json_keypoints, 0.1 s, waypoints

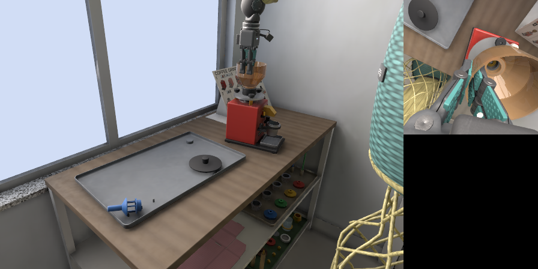R 588 -432 1117, 2 0 -100, -6 -100 0, 7. Base. Camera 301 628 1327, 38 -83 -42, -91 -42 1
{"arm": {"points": [586.3, -432.0, 1237.0, 589.2, -419.1, 1117.0, 587.5, -445.6, 1117.1]}, "base": [0.0, 0.0, 0.000]}

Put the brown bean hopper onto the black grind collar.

{"arm": {"points": [587.6, -431.2, 1229.2, 588.8, -421.8, 1109.2, 587.5, -441.8, 1109.3]}, "base": [0.0, 0.1, 0.001]}
